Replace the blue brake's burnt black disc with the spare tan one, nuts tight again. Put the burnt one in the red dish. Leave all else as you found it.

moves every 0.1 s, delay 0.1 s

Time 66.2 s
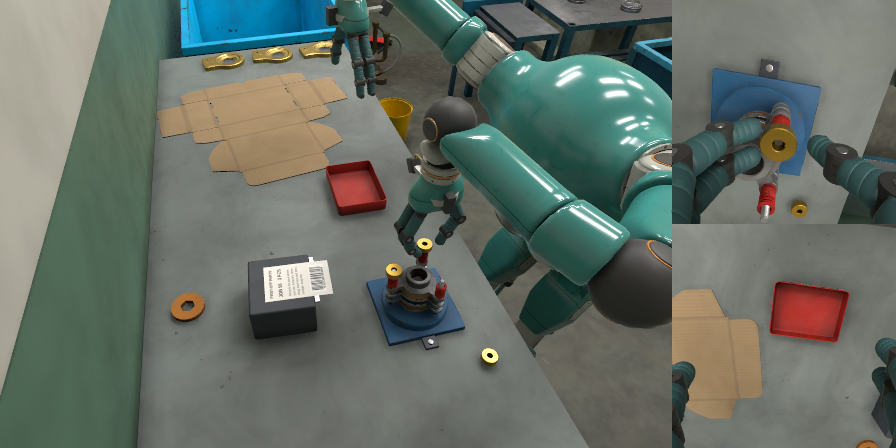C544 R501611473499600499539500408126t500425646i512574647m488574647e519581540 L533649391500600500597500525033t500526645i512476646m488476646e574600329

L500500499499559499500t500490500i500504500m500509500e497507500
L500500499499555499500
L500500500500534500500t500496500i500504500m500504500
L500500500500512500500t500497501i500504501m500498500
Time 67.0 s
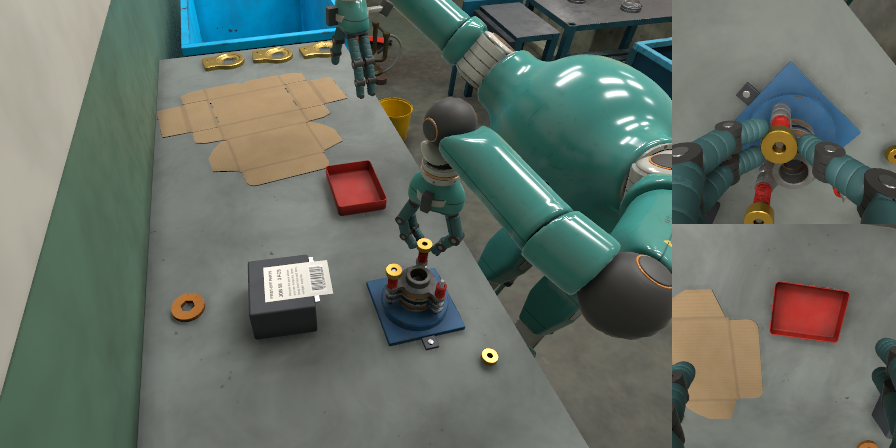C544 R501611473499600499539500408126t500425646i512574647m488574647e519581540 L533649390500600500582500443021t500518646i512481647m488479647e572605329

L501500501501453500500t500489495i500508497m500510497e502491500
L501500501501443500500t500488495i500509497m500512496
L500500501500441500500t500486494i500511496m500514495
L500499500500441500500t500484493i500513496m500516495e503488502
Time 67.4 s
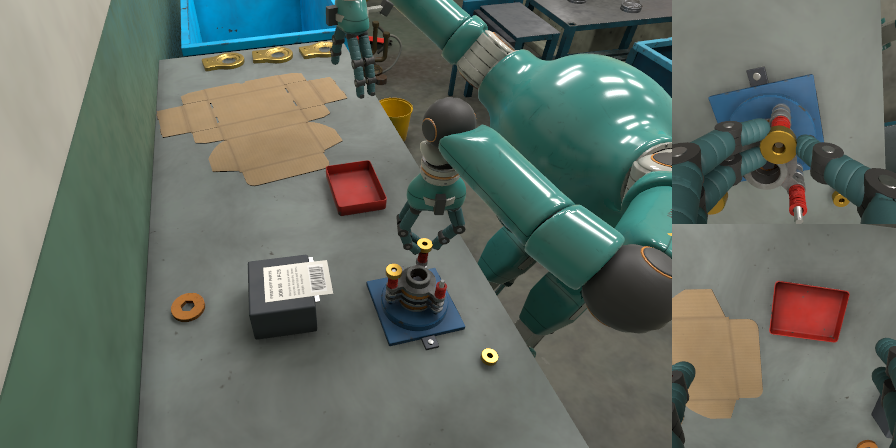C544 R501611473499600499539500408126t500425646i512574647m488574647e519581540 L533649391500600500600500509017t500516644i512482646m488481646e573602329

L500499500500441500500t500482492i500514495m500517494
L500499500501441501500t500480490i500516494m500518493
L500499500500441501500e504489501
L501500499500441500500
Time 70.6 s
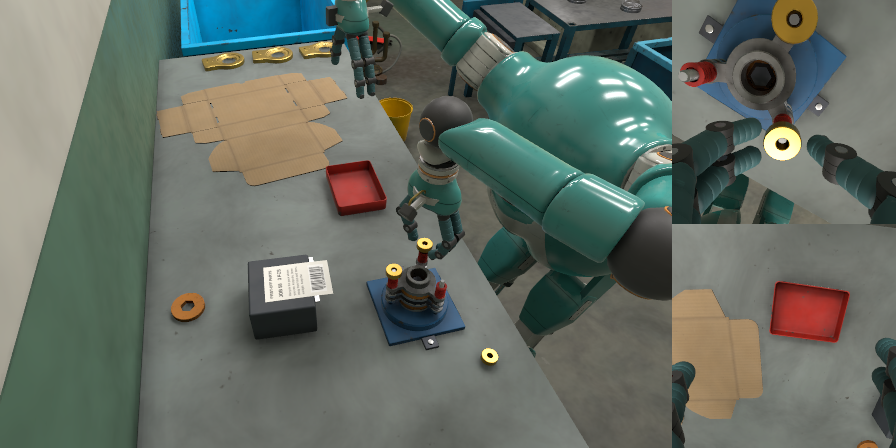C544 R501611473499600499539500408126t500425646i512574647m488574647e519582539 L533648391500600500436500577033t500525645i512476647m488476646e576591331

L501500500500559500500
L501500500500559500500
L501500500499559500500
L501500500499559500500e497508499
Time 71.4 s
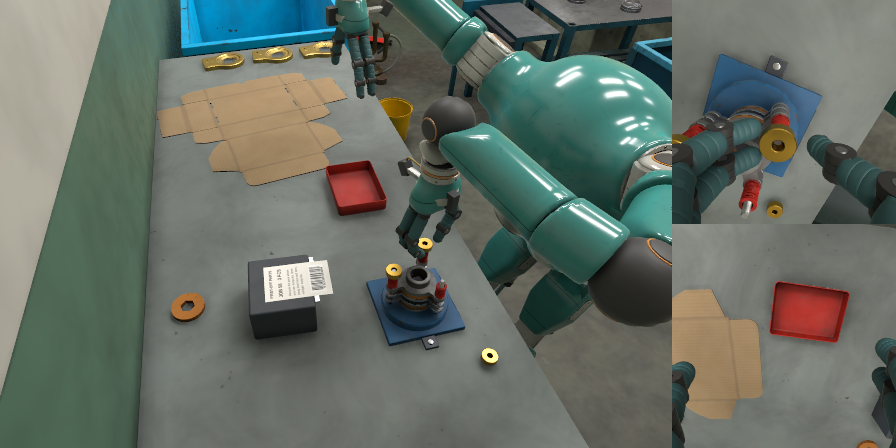C544 R501611473499600499539500408126t500425646i512574647m488574647e519581539 L533648391500600500589499545033t500525645i512476647m488476646e574600329

L500499499499559500500t500496500i500504500m500504500
L500500499500559499500i500505500
L500501499500555499500t500496500i500505500m500504500e498508499
L500501500500534500500t500496500i500505500m500501500
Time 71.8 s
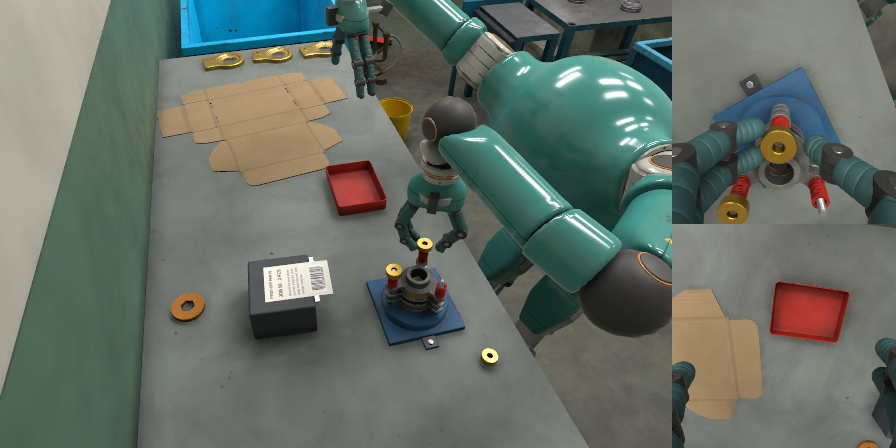C544 R501611473499600499539500408126t500425646i512574647m488574647e519582539 L533648391501600500591500459027t500522645i512479647m488478646e573604329

Lt500496500i500505500m500499500
L500499500500502500500t500496500
Lt500499500i500502500m500502500
L500500500t500493497i500507497m500508498
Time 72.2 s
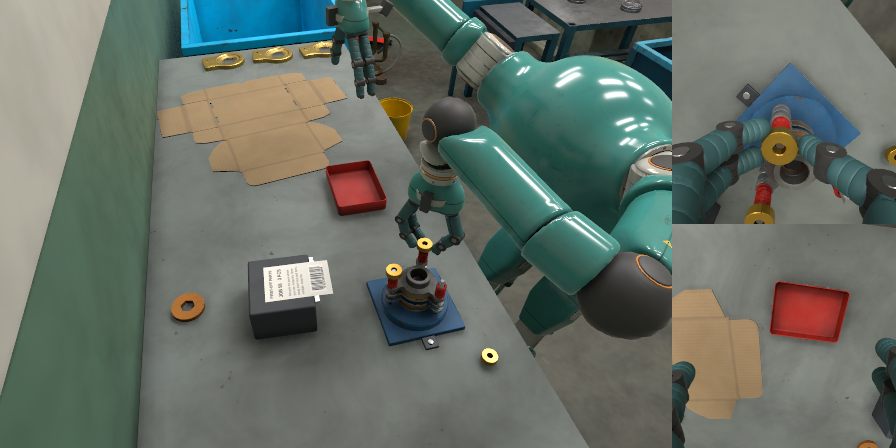C544 R501611473499600499539500408126t500425646i512574647m488574647e519582539 L533648391500600500581500442021t500518645i512482647m488478646e572605329

L500500500500496500500t500491496i500508496m500509497
L500500500500476500500t500490496i500509496m500508497
L501499500500454501500t500489496i500509497m500509497
L501499500500445501500t500487495i500511497m500511497e504490500
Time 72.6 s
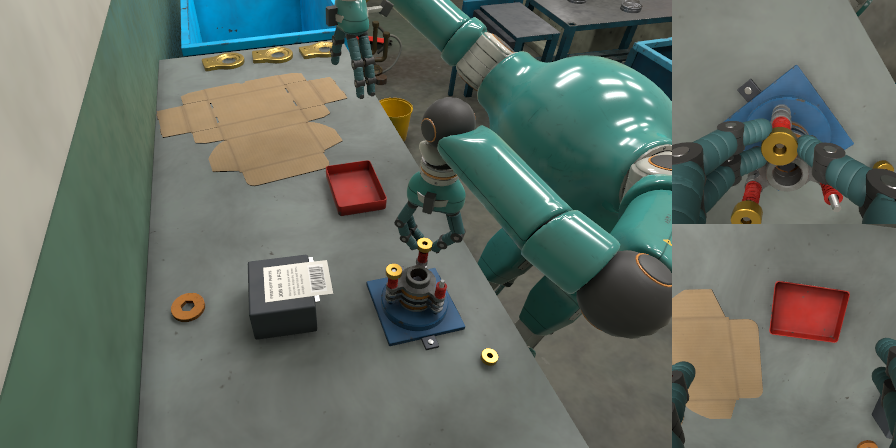C544 R501611473499600499539500408126t500425646i512574647m488574647e519582539 L533649391500600500593500464018t500517644i512483646m488481646e572605329

L500499500500444500500t500485493i500513495m500513496
L500499500500444500500t500484492i500515494m500515495e503489501
L501499500501443500500t500481491i500517493m500516494
L501498499501443500500t500482491e504488502
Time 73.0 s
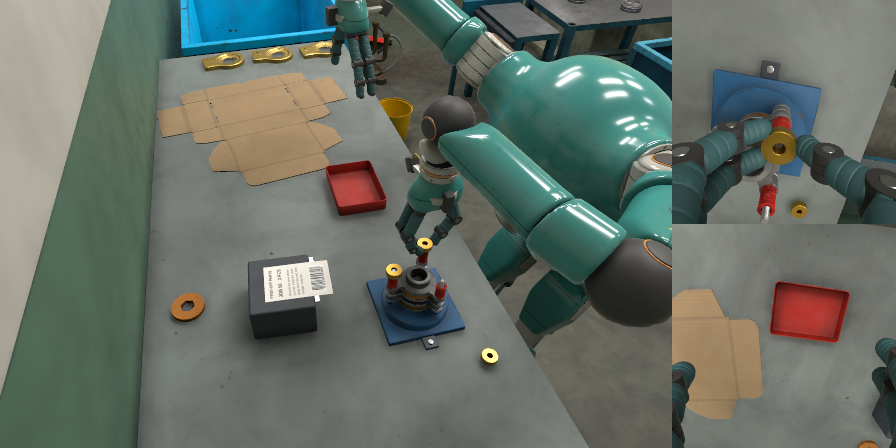C544 R501611473499600499539500408126t500425646i512574647m488574647e519581539 L533648391500600500589500546017t500516644i512483646m488481646e573600329

L501498499500443500500
L501498499500443500500
L501498499500444500500e504489501
L502498499500444500500
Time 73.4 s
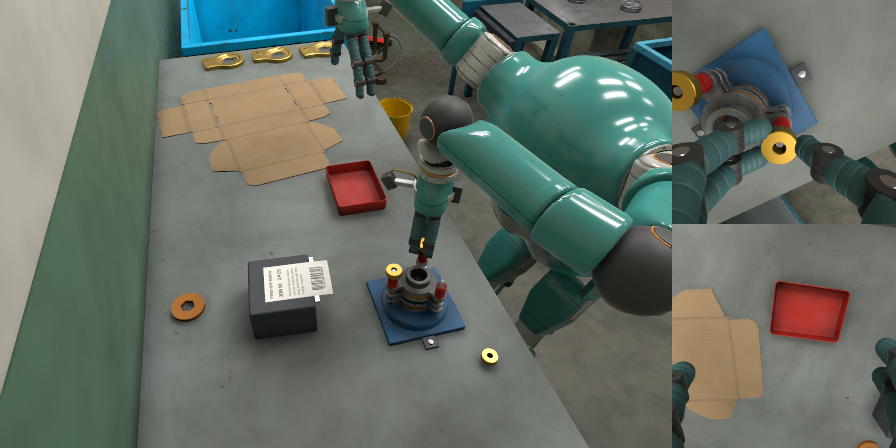C544 R501611473500600499539500408126t500425646i512574647m488574647e519582539 L532648391500600500523500597016t500516644i512483646m488481646e574596330

L502498499500443501500
L502498499500443501500e505488502
L502498500501443500500
L503497500501444500500
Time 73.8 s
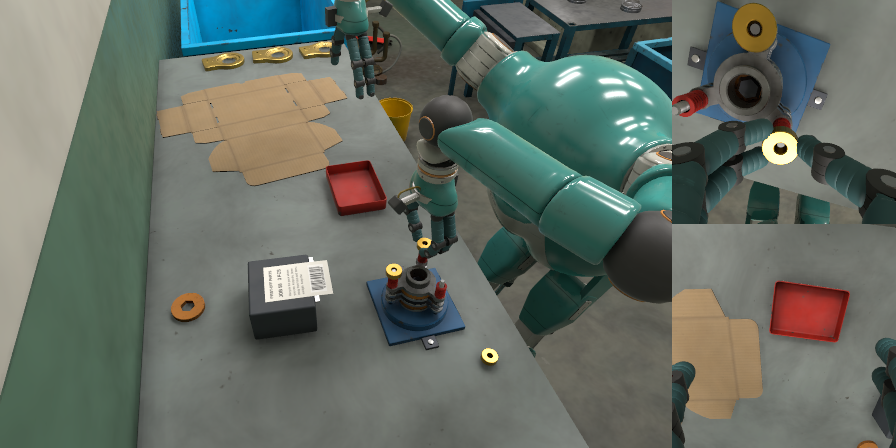C544 R501611473500600499539500408126t500425646i512574647m488574647e519581539 L532648391499600499441500581016t500517644i512484646m488482646e576592331

L503497500501444500500e505488503
L503497500500444500500
L502497500500443500500
L502497501501443501500t500480491i500514494e505489503
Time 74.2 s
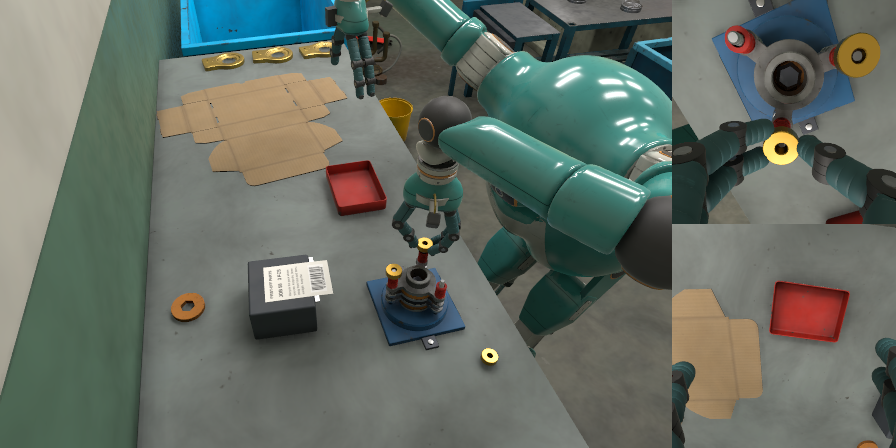C544 R501611473500600499539500408126t500425646i512574647m488574647e519582539 L532648390500600499400500508016t500517644i512485646m488482646e578587332

L502497501501444501500
L502497501501444501500
L502497501500443500500e505486505
L502498500500443500500
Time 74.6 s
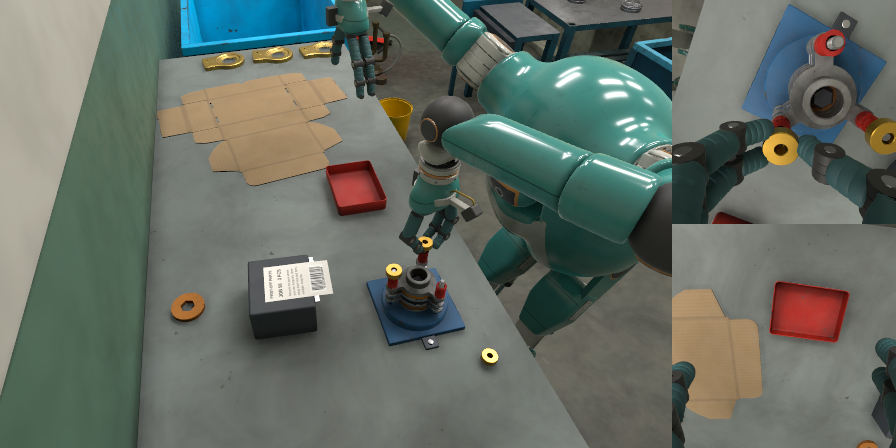C544 R501611473499600499539500408126t500425646i512574647m488574647e519582539 L532648390500600500429500430016t500517644i512485646m488482646e580584333

L501499500500444501500
L501500500501444501500
L501499500501447500500e505488505
L500499500500467500500
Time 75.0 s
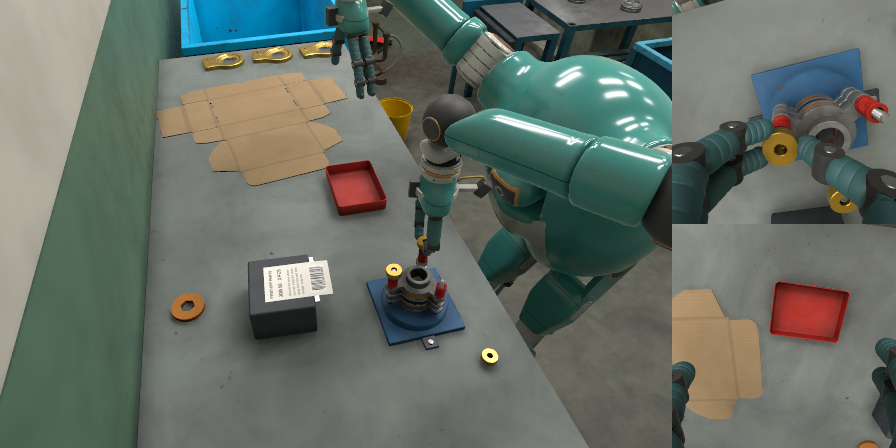C544 R501611473499600499539500408126t500425646i512574647m488574647e519581539 L533647390500600500506500400016t500517644i512485646m488482646e582579335

hold
Lt500483492i500512495m500513495
L500500499500500500500t500487495i500508497m500509497
hold
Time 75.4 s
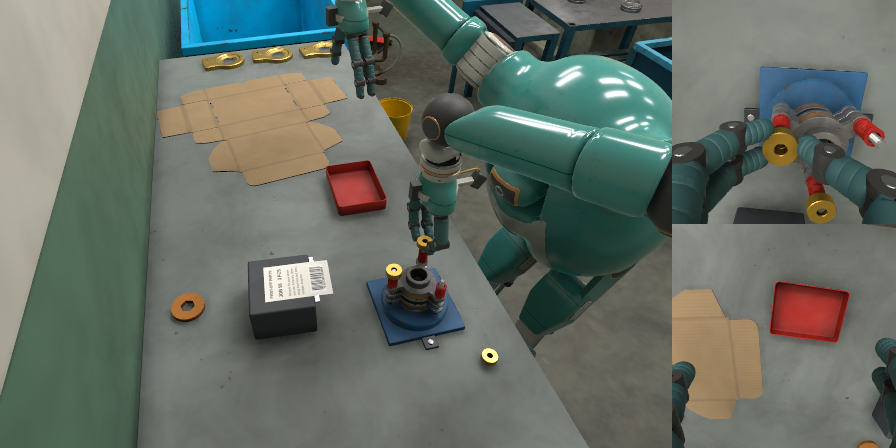C544 R501611473499600499539500408126t500425646i512574647m488574647e519581540 L533647390500600500525500403016t500517644i512485646m488482646e582576336

L500499500i500509497
L500493500
L499487499500502500500
L496487495500510500500
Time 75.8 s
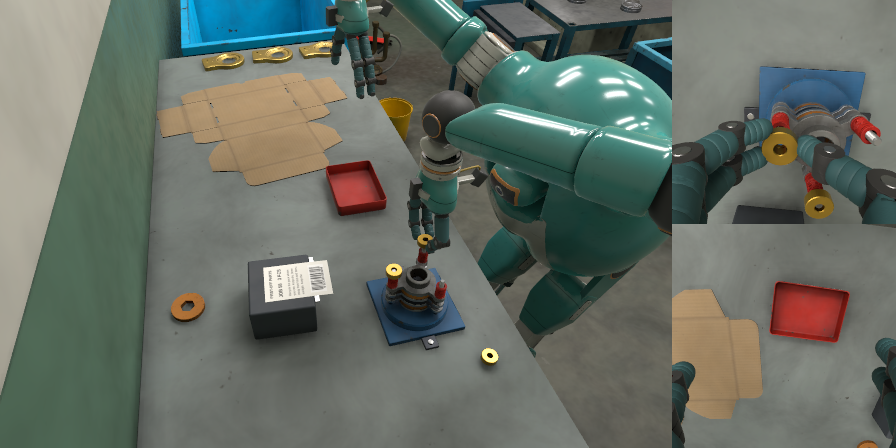C544 R501611473499600499539500408126t500425646i512574647m488574647e519581540 L533645390500600500524500403017t500517644i512484646m488481646e583576336

L491490489500520500500
L485494482500533500500
L480498476500543499500
L478500473499549499500t500485494i500512496m500512496
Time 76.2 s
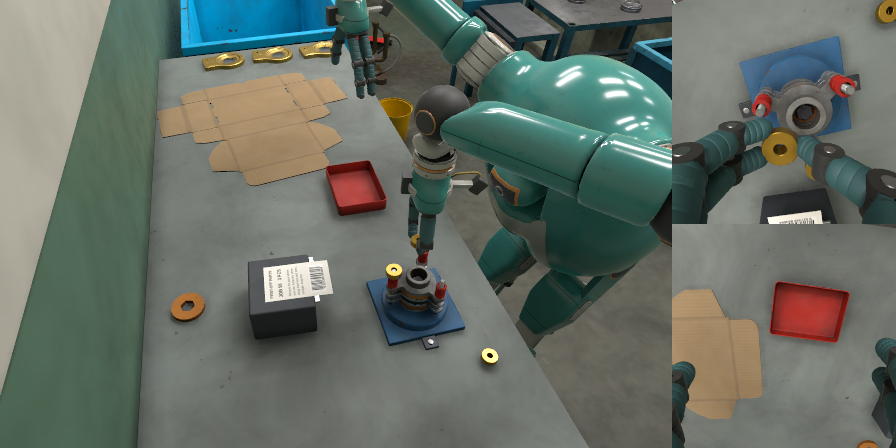C544 R501611473499600499539500408126t500425646i512574647m488574647e519581540 L528641384500600500486500401017t500517644i512484646m488481646e583578334

L477500473499552500500t500483493i500513495m500514495e495513495
L477500473500552500500t500481491i500515494m500516494e495512496
L477500473500552500500e495513496
L477502472499553500500
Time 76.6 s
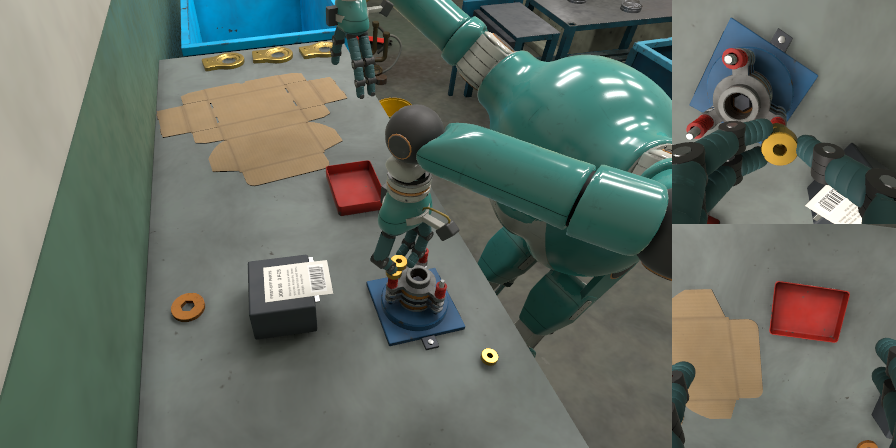C544 R501611473499600499539500408126t500425646i512574647m488574647e519581540 L518641372500600501421500439016t500516644i512484646m488482646e580584332

L477504472499553500500
L477510473499552500500
L478519474499550500500
L481530478500543500500
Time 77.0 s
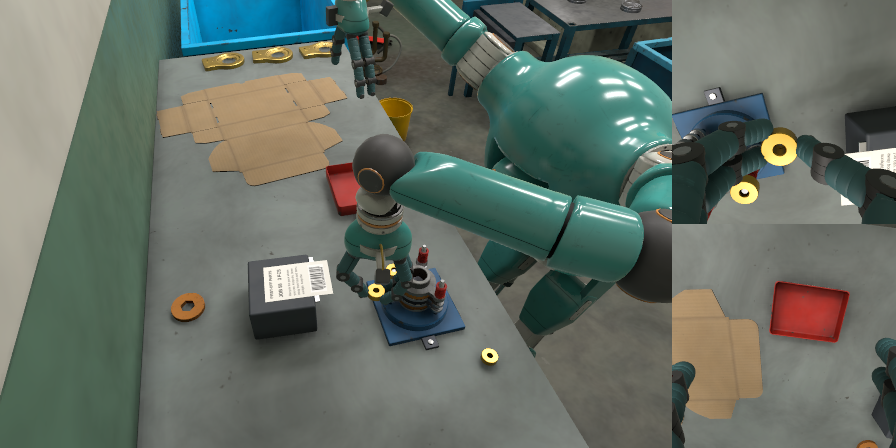C544 R501611473499600499539500408126t500425646i512574647m488574647e519582539 L507645360500600500401500513016t500516644i512484646m488481646e576592331

L485540482500535500500
L490544488499524500500e495520497
L495544494499513500500e496517497
L498537498500506501500e498515497
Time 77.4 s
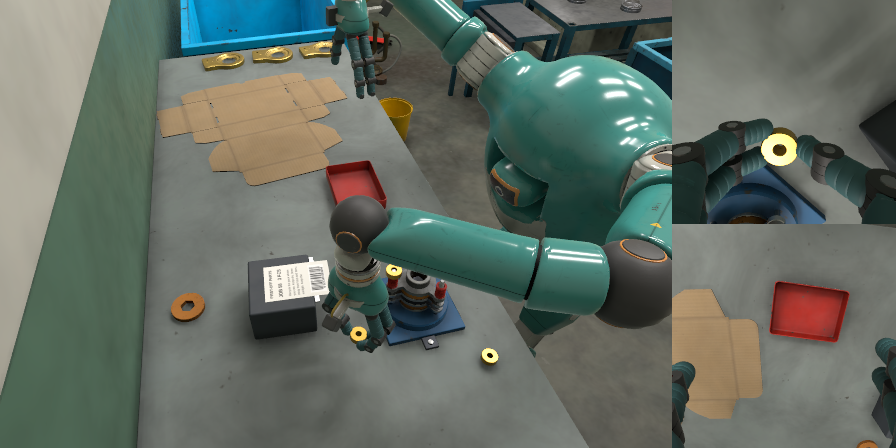C544 R501611473499600499539500408126t500425646i512574647m488574647e519581539 L501662353500600500417500555016t500516644i512484646m488481646e572601330

L500528500t500484493i500513495m500514494e500511497
L500518500t500487494i500511495m500513495
L500512500500500500500t500491497i500507498m500508497
L500507500t500497499i500503499m500503499
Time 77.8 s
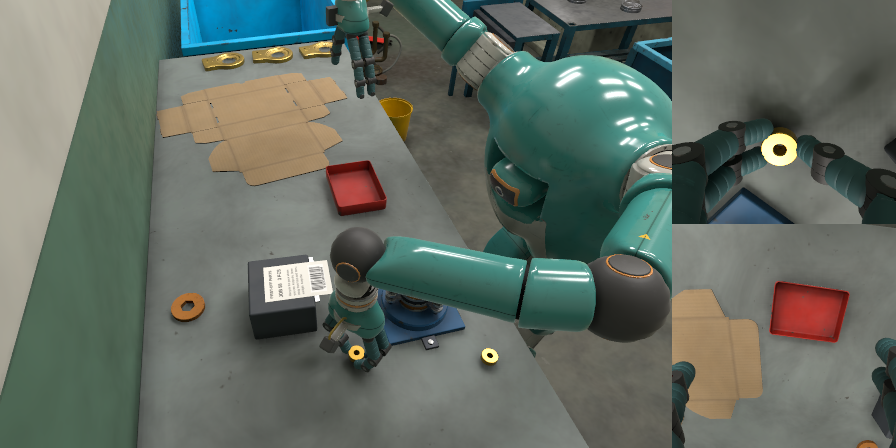C544 R501611473499600499539500408126t500425646i512574647m488574647e519582539 L501674353500600500419500558016t500516644i512484646m488481646e572607329

Lt500501500i500499500m500499500
Lt500501500i500498500m500498500
Lt500502500i500497500m500497500
Lt500503500i500496500m500496500
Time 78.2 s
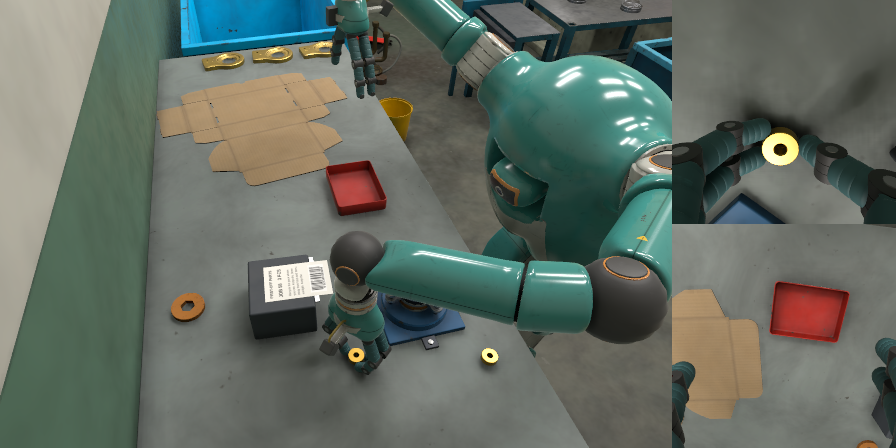C544 R501611473499600499539500408126t500425646i512574647m488574647e519582539 L501675353500600500419500558021t500519645i512482646m488480646e571607329

Lt500506500i500493500m500494500
Lm500497500
Lt500504500i500496500
Lt500502501m500500501
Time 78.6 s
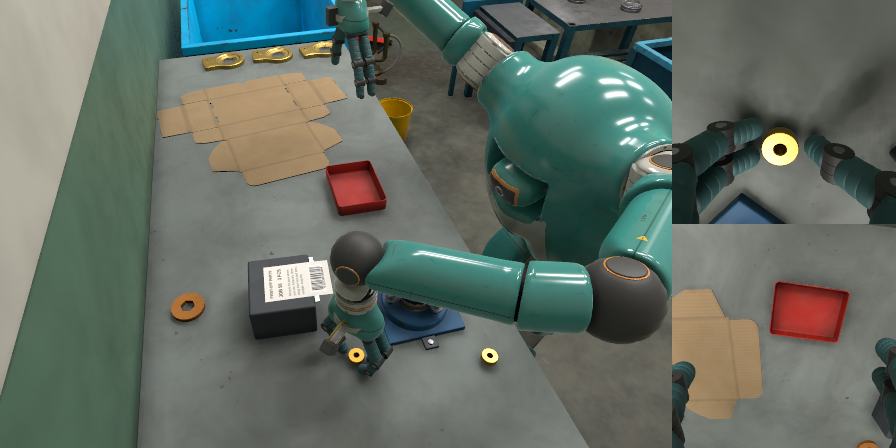C544 R501611473499600499539500408126t500425646i512574647m488574647e519582539 L501675353500600500419500558031t500524645i512476646m488475646e571607329

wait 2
L500492500t500501500
L500482500
L501472501500503500500
L502465502500507500500
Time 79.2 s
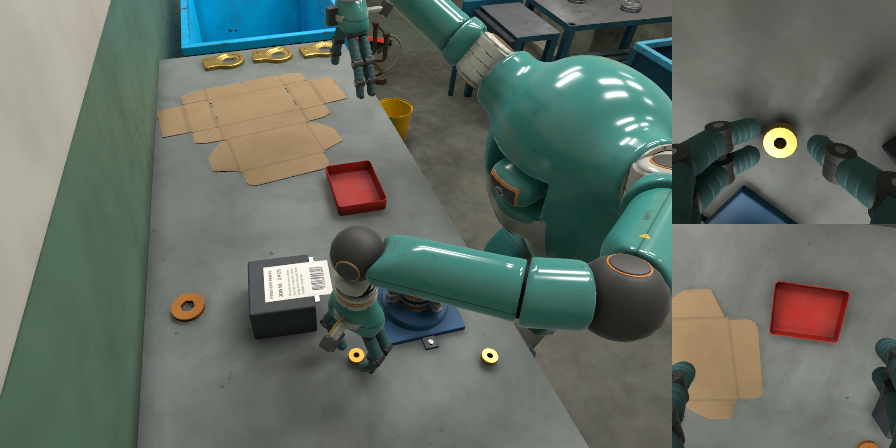C544 R501611473499600499539500408126t500425646i512574647m488574647e519582539 L501671353500600500419500558034t500526645i512475646m488475647e572606329

L503460505500518500500
L505458508500531499500t500501500i500499500m500499500
L508464511500542499500
L510472513500549499500
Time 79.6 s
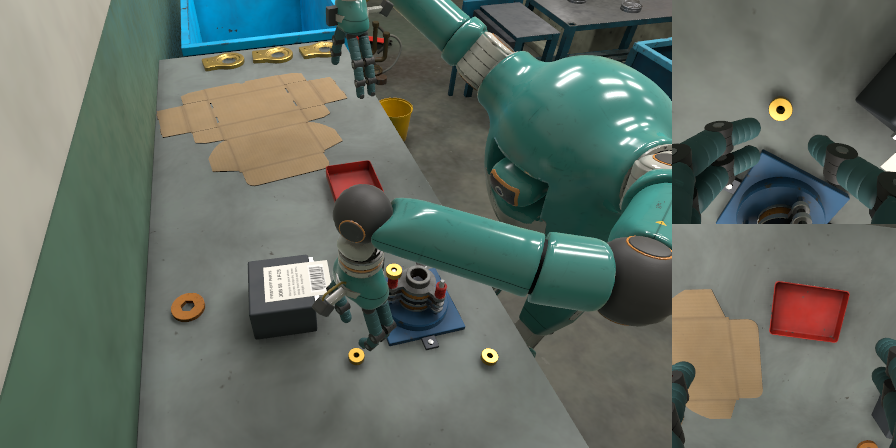C544 R501611473499600499539500408126t500425646i512574647m488574647e519582539 L503654355500600500438500578034t500526645i512475646m488475647e573599330

L510480514499552499500e504491501
L510487515500553500500
L510492515500553499500
L510495514500553499500
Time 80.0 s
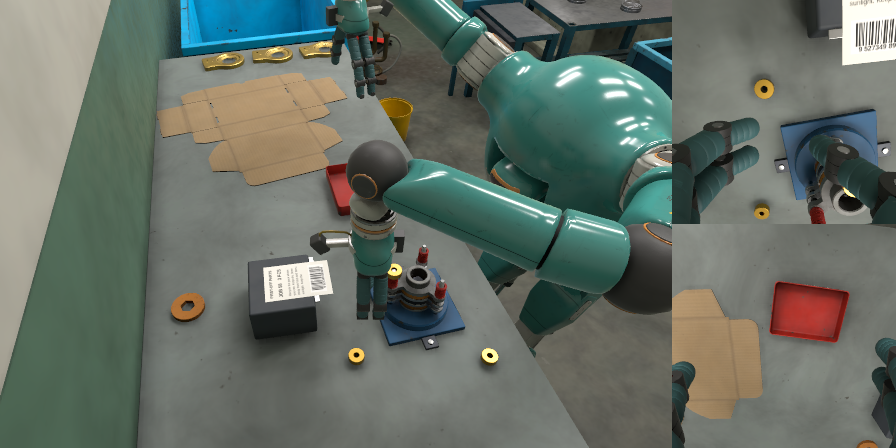C544 R501611473499600499539500408126t500425646i512574647m488574647e519581539 L507644361500600500510500599036t500527645i512474647m488474647e574596330

L510496514500554499500
L510498514500554499500
L510500514500553500500e500502499
L510500514500553500500e501501499
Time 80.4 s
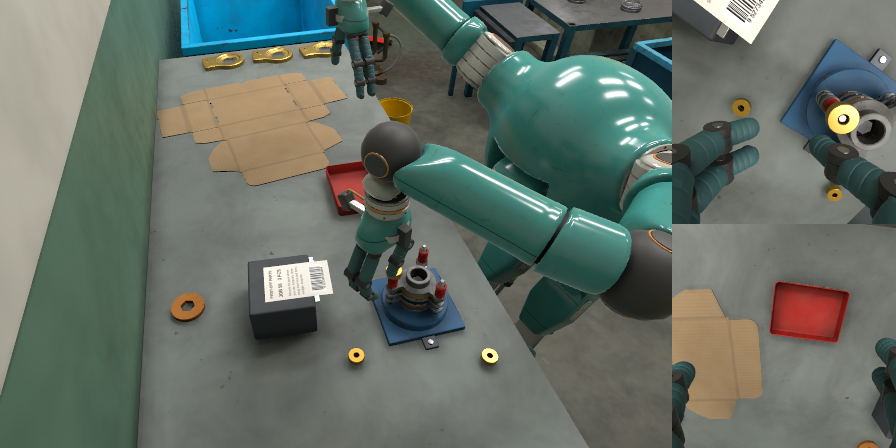C544 R501611473499600499539500408126t500425646i512574647m488574647e519581539 L512643367500600500580500560036t500527645i512474647m488474647e574598330

L510500514500553499500e500503499
L510501514500553499500e498504500
L509502513500548499500
L508505511500540499500
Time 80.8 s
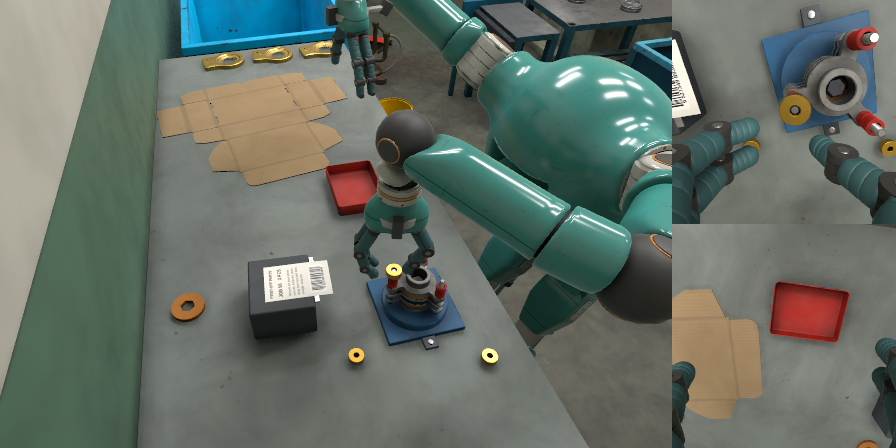C544 R501611473499600499539500408126t500425646i512574647m488574647e519582539 L516643373500600500599500484036t500527645i512474647m488474647e575599329

L505507507500527500500
L503511504500515500500t500496500i500504500m500505500
L501513501500506500500t500488500i500512500m500512500
L500512500t500496499i500503499m500504499
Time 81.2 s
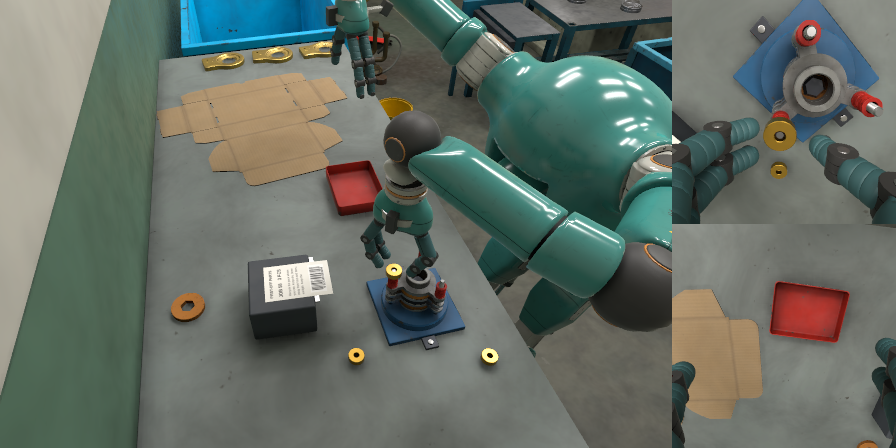C544 R501611473499600499539500408126t500425646i512574647m488574647e519582539 L519646377500600500583500443035t500527645i512475646m488475647e574602329

L500508500t500484495i500512497m500513496
Lt500495500i500501500m500501499
Lt500488496i500510497m500511497
Lt500479491i500517494m500519493
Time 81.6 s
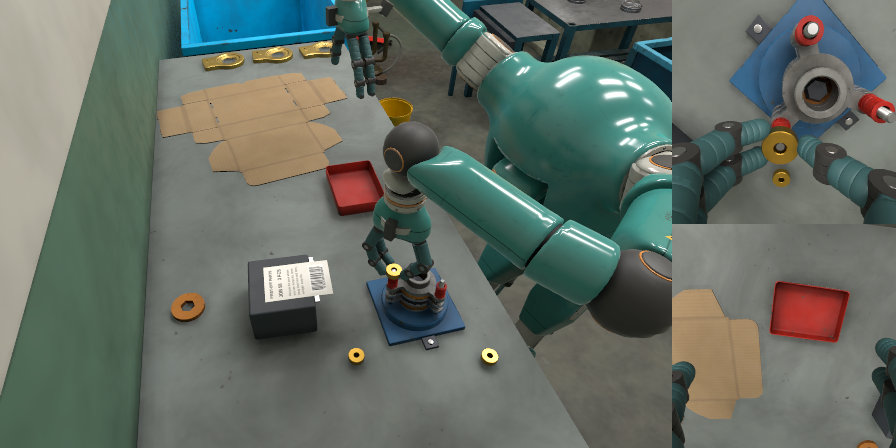C544 R501611473499600499539500408126t500425646i512574647m488574647e519582539 L519649377500600500582500443019t500517645i512482646m488481646e574603328

Lt500473485i500523490m500526489
Li500521491m500524490
Lt500477488i500517493m500521492
hold
L500500499500498500500m500522491
L500500498500485500500
L500500497500470500500t500476487i500519492m500523490e503496499
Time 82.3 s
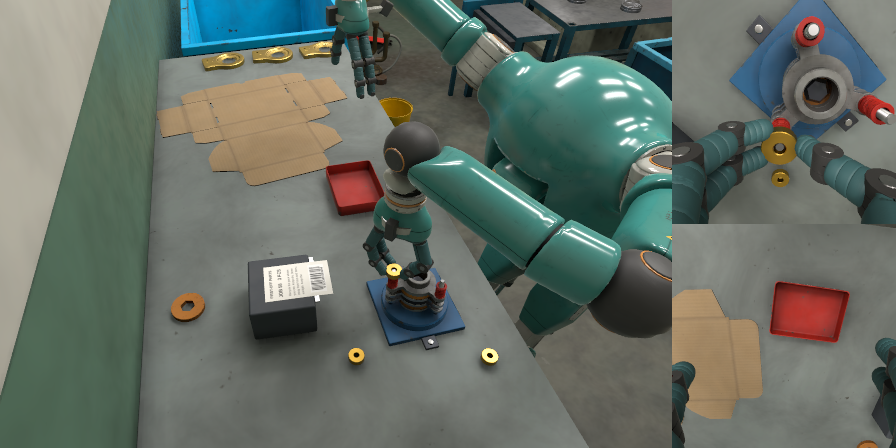C544 R501611473499600499539500408126t500425646i512574647m488574647e519582539 L519649377500600500584500446016t500516644i512484645m488482646e574603328

L500500497500463500500t500473484i500521490m500526488
L501500498500461500500t500469482i500524489m500529487
L501500499500459500500t500468480i500526488m500530486e503493500
L500500500500462500500
